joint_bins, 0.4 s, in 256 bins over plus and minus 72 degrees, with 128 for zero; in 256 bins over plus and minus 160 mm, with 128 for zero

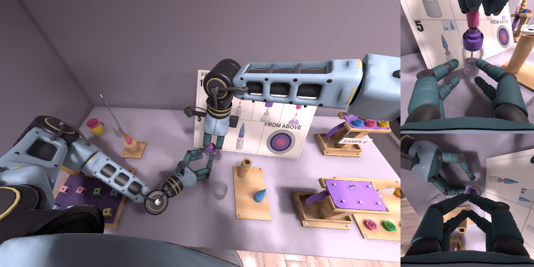R joints 110 3 -108 88 -68 74 -105, 411 65 147, -3 2 -100, 100 6 -2, 0, tips 18 -7 129, 19 8 129, -19 7 130, -19 -4 130. L joints 62 51 -129 127 -60 -71 -151, 402 89 48, 89 -44 -14, -44 -90 0, 29, tips 18 23 131, 19 -22 131, -19 -22 131, -19 22 131. Torso joints 625. Base. Head 17 52. Camera 125 24 558, 59 18 -79, 29 -96 0

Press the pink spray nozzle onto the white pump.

122 134 131 121 134 130 116 0 128 128 128 128 128 128 128 128 128 128 128 128 128 126 130 127 130 129 128 95 128 131 128 128 125 128 128 125 128 128 132 128 128 128 128 128 128 128
